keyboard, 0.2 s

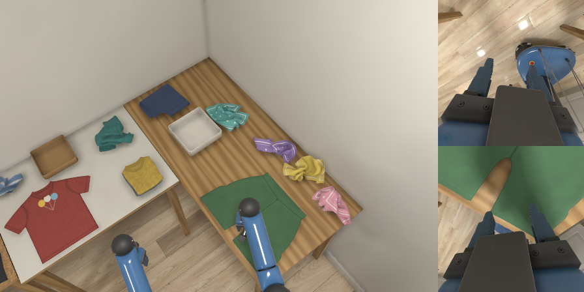R 49 1485 508, 0 100 0, 99 0 -12, 63. L -398 1485 379, 0 100 0, 99 0 -12, 61. Base. Camera 2378, -4 85 52, 100 5 0

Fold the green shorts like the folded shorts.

R> d26 f1 w9 e4 x3 L> d43 f1 w1 e4 x1
